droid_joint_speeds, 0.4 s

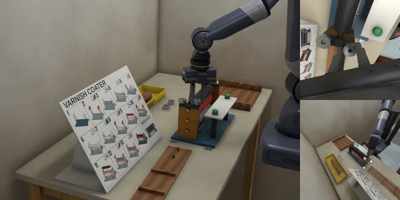R joints -23 20 100 0 60 -100, 405 148 166, 1 0 -100, -83 -55 -1, 27. Torso joints 475. Base. Camera 14 1480 705, 37 -85 -37, -92 -40 2

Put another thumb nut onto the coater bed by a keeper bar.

[0.00, 0.00, 0.00, 0.00, 0.00, 2.22, 0.99, 0.000, 0.000, 0.000, 0.000]
